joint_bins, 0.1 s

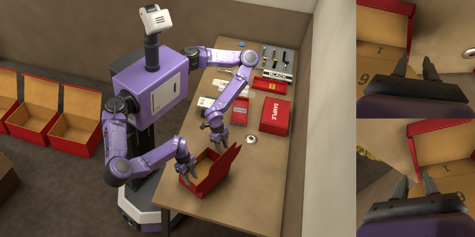R joints 88 46 64 133 -111 -87 126, 403 -125 114, 42 -1 -91, 3 100 1, 40. L joints 94 45 58 131 -112 -81 122, 409 125 110, 42 -1 -91, 3 100 0, 40. Torso joints 827. Base. Camera 871 -800 1440, -43 52 -74, 75 66 2

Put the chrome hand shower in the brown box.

129 129 129 129 129 129 126 109 135 154 121 135 130 133 107 109 128 128 128 128
